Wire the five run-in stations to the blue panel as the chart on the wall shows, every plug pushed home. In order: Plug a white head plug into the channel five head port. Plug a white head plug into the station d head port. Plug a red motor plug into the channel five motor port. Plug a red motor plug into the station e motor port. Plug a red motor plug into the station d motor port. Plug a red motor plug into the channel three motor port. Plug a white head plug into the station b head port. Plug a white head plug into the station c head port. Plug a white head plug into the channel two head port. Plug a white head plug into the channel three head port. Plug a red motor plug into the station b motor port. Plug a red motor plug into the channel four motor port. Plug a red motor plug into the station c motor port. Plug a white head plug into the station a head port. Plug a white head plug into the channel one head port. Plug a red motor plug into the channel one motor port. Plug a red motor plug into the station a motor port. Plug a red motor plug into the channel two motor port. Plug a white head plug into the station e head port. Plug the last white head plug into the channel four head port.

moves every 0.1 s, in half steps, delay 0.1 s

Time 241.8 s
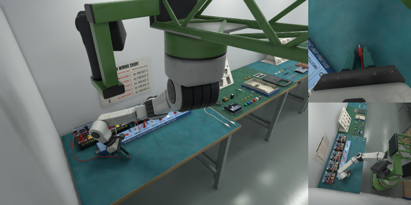C532 R449699428552585500501500400023e494615423

R498502501
hold
R500500500
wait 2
R500498500500500500477
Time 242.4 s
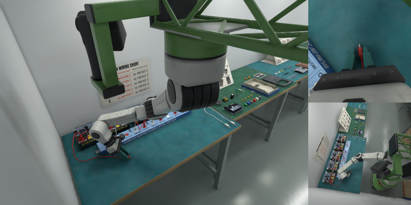C532 R449699428552585500501500400023e494615423

hold
hold
hold
hold
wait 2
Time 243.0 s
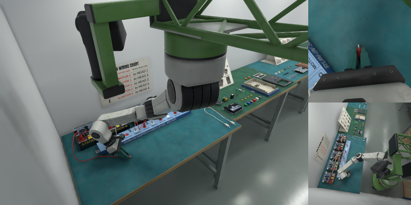C532 R449699428552585500501500400012e494615423

hold
R500498500
R500494500
R501478502501500502500
R501458504500500506500
R500436511500504517500
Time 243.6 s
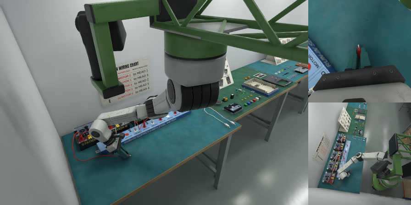C532 R449695428550587501501500400012e497614425

R500416517498506530500e586498526
R500402523501508542500e608506516
R500396530502508551500e612506508
R500396534502508552500
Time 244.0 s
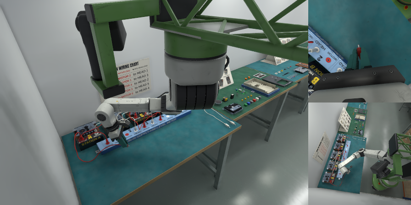C532 R448675433523597500496501400012e518614429

R499398537501508555500
R496412546504508556500
R496434563504510556500
R494462581505510556500
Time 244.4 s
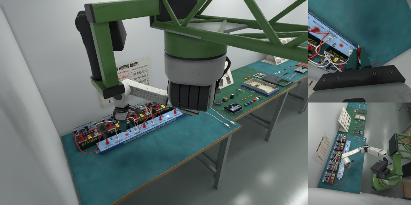C532 R448657444482598502490500401012e538616426

R492486595505508556500
R493510592508508557500
R497536578510510556500
R497564555510510556500
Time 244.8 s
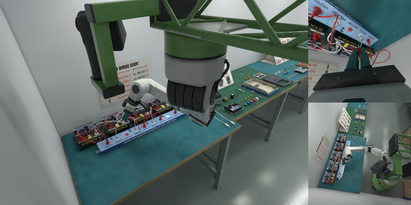C532 R447658462445583509483499401012e547625412

R497588531512508555500
R497598516512508549500
R495596508510508539500
R491580505506506528500
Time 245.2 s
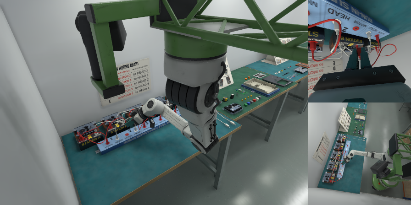C532 R446677467421558518478500402012e541640390

R490558502503504514500
R492536501502502506500
R494518500
R495508498
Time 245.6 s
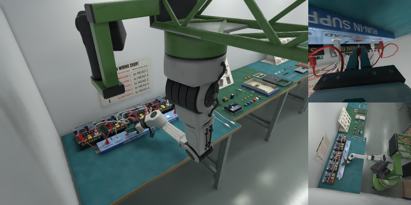C532 R444686468417552520477500403012e537642387

hold
hold
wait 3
R501504502
R499512503
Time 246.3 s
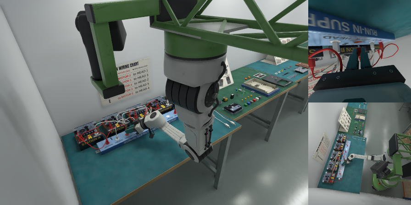C532 R444686468417552520477500403012e536642387

R498518501
R497520499
R498522501499502498500
R496524501498500494500
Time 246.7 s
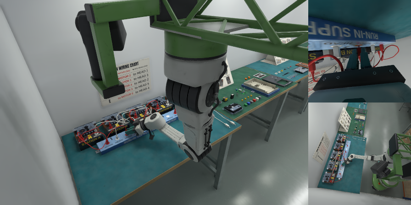C532 R444689468417552520476500403012e535642387

R496522501500500494500
R496512501
R498508501500502500500
R500502500
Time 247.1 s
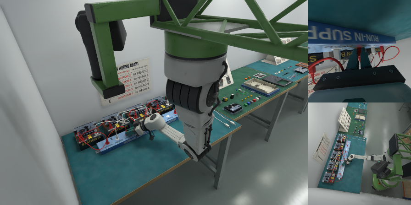C532 R444690468417552520477500403012e535642388

R500502500500500500500
hold
hold
R500502500501500497514
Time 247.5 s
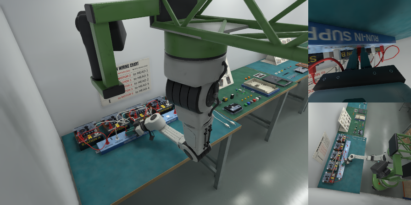C532 R444690468417552520477499403012e535642387

hold
hold
hold
hold
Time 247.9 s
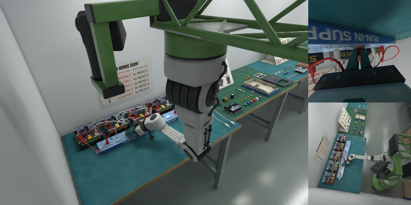C532 R444691468417552520477500403022e535642387

hold
R500498500
R504494499
R509488497
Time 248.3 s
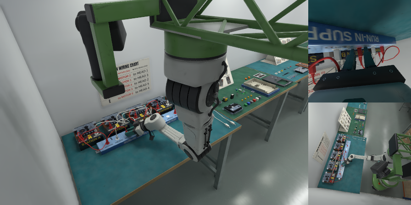C532 R444690468417552520477500403026e535642387

R521472494
R538454493
R551438488
R558428485
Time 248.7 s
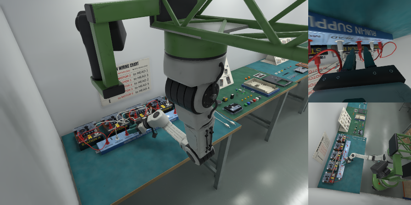C532 R452681466417552520476501403026e539643381

R560422484
R562424484497498499500
R558436483497492492500
R551450481496486482500
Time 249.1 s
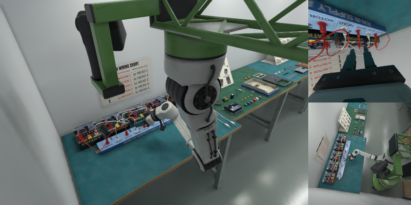C532 R464666463418555519478500402026e546643377

R541468478495476470500
R534482477494470460500
R530492478496466455500
R530496478499464451500
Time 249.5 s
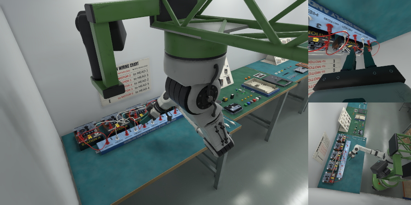C532 R472661458434575501498500400026e560632392

R530496478503464450500
R530496478507464450500
R528498477510462452500
R528498477512460453500
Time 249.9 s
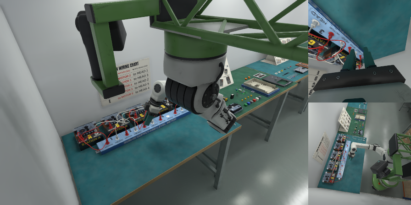C532 R479661453467594492525501403026e564619410

R527498480513452461500
R525498480515440471500
R522498484513424483500
R518498485507412491500
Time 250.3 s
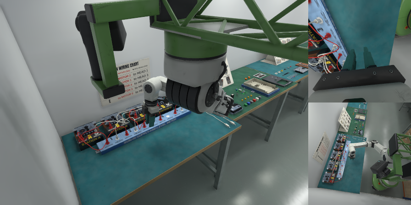C532 R484661449492600495565501424026e564608420

R517500487504406494500
R517500487505402496500
R514498486504400499500e513462517
R516498486504400500500e513464512
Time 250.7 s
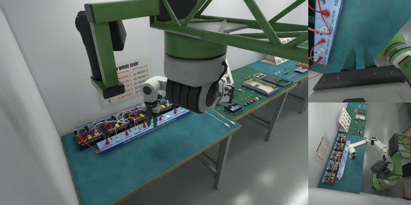C532 R487661446500600495599500485026e567598426

R516500486504402500500e517462511
R517500487504402500500e519460510
R517500487503400503500e520460508
R517498487503400503500e521460505
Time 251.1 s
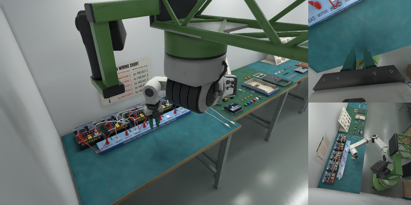C532 R491661444501600499583500555026e570590428

R517498487504400505500
R515500488502402506500
R517500487501402504500
R517498487501400504500
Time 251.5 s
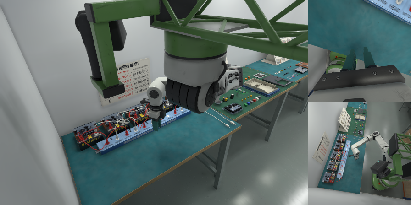C532 R494661441498600501525500597026e574581429

R516498486500400506500e518466498
R516500486498400507500e516470496
R517500487498400505500e511468500
R517498487497400503500e506468504
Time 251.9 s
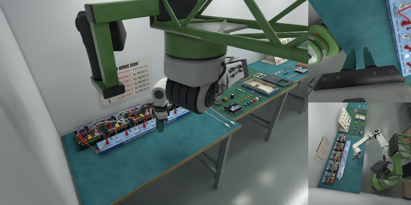C532 R498661438494600497453500588026e578573429

R517500487495402504500
R515500488495402504500
R517500487494400502500
R517498487494400502500
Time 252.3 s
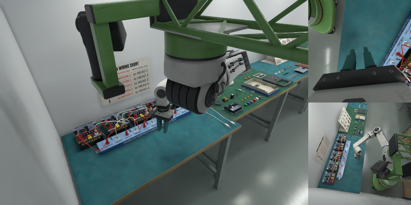C532 R501661435497599490406500534026e577567431

R517498487496400501500e485480512
R514500486496402500500e482482515
R512500487495414498500e476484517
R512500491496430500500
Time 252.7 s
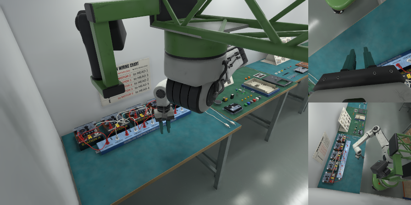C532 R504661433505599487406500465026e573562434

R509498495497454499500
R503498497499476498500
hold
R502500499500498500500
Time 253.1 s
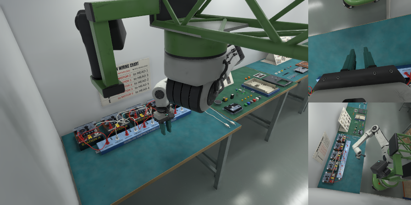C532 R505661432508599488416500445026e571560435

hold
hold
hold
B500497500
B500491500
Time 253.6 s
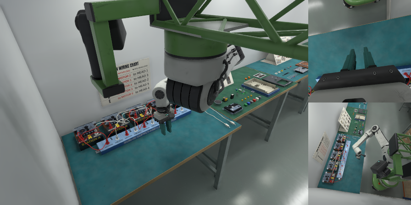C532 R506661432508599488417500445026e572560435

B501485500
B502478500
B502472500
B503467500
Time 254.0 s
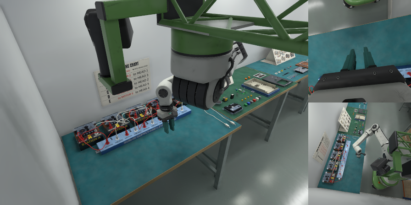C532 R512661437508599488416500445026e579560441

B504461500
B504456500
B504452500
B504448500
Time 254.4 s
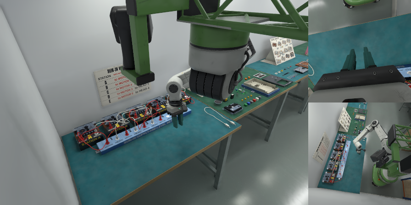C532 R527661448508599488416500445026e595560453

B504445500
B505442500
B505440500
B505439500
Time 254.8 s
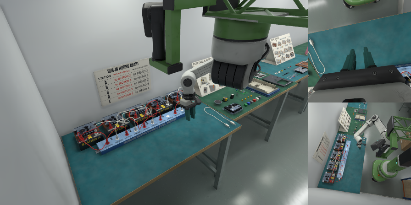C532 R547661464508599488416500445026e615560469

B505439500
B505440500
B505441500
B505443500
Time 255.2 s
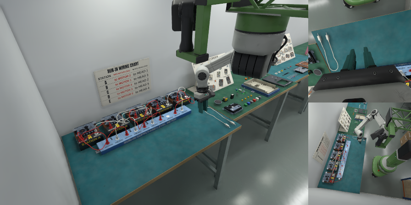C532 R568661481508599488416500445026e637560486

B504445500
B504448500
B504452500
B504456500
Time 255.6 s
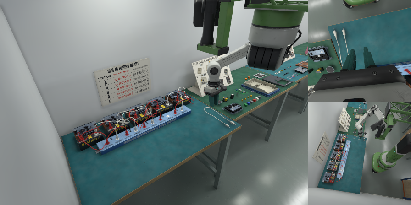C532 R587661496508599488416500445026e655560500

B503461500
B502467500
B502473500
B502479500
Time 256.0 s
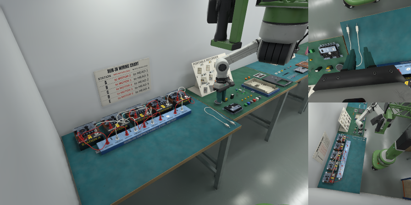C532 R600661506508599488416500445026e667560509

B502485500
B501491500
hold
hold
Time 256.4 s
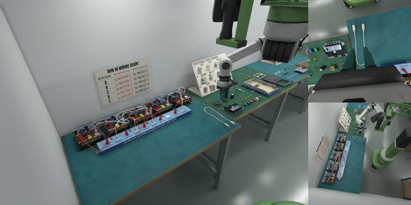C532 R605661509508599488416500445026e671560512

hold
hold
R504504499497500499500
R512510498492500495500
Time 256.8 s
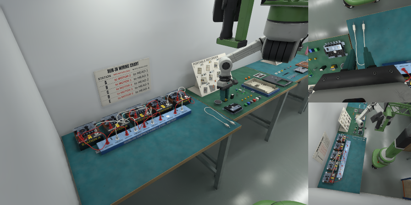C532 R605661509508599487416500445026e671561512

R532528495481502488500
R555544493470504481500
R571560491461504474500
R579568490455504470500e483580495
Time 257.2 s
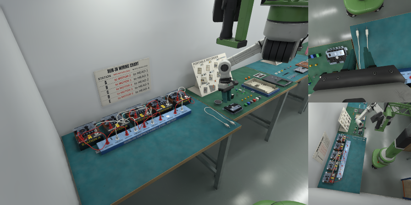C532 R613668508518594471415500447026e669567513

R581570489453506470500e488612479
R579566488454506472500e481608477
R562552490465504479500e471574490
R542536493476502486500e473548495
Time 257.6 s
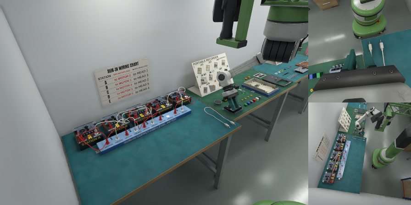C532 R630682506534573441413499450026e664588509

R523518498488500491500e481522501
R508508499496500495500e490510502
R503500501499500498500
hold
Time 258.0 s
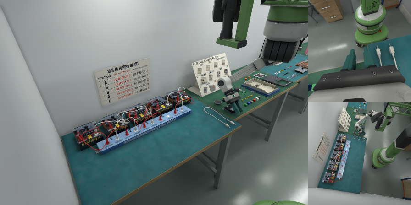C532 R634686505537566434413500451026e662591509

hold
hold
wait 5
R497502499
R492504495
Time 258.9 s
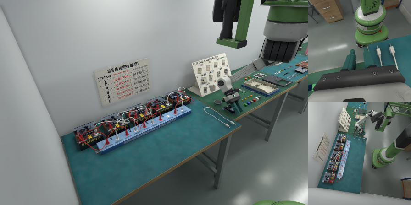C532 R634686505537566434413500451026e662591509

R477510483
R464518471497502499500
R453526460e478546487
R451530458497502497500e476554481
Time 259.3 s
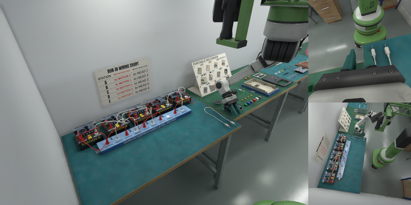C532 R627690500537565433413500452026e658596508

R460532468
R473532480
R488530490
R496524495
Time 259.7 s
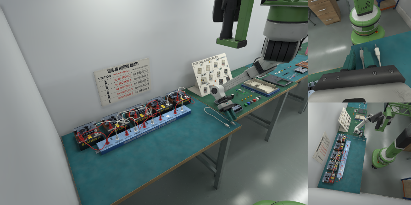C532 R621697495537564432412500452026e653604506

R500514500
R500508500
hold
hold
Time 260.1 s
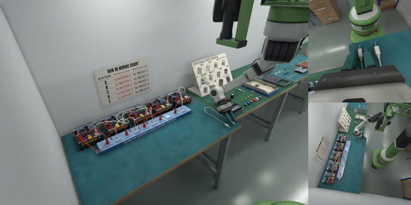C532 R621699495537564433412500452026e652605506

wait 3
R500500500498500501474
hold
hold
R500498500
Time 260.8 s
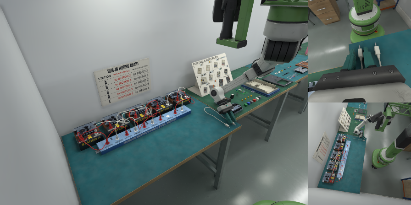C532 R621699495537563432412500452022e652605506

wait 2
R500500500
hold
R500498500
R500494500
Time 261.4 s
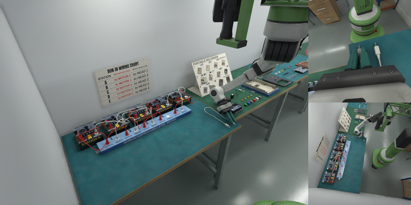C532 R621699495537563432412500452012e652605506

R499484503503500501500
R494468507505500502500
R487456522513498506500
R475450541524494513500
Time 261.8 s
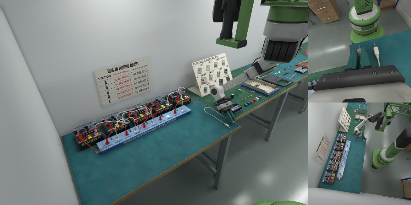C532 R620694496536566434412500452012e655600508

R464450560533492520500
R458454571539492524500e530446512
R454456577542490527500e531450508
R452456579545490528500
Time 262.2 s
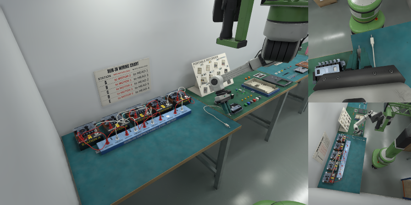C532 R612684509528585455415500447012e661589511

R451456582543490531500
R449458581544488533500
R446462579544488533500
R441468577541488532500e522490490
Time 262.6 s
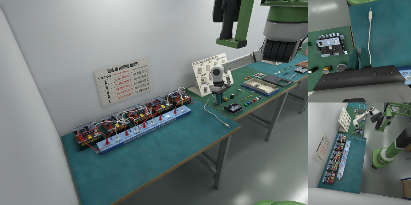C532 R601675526509599487420500440012e667580511

R437476578540488534500
R434480575541488536500
R432482576540490534500
R430484575538490535500e503532486
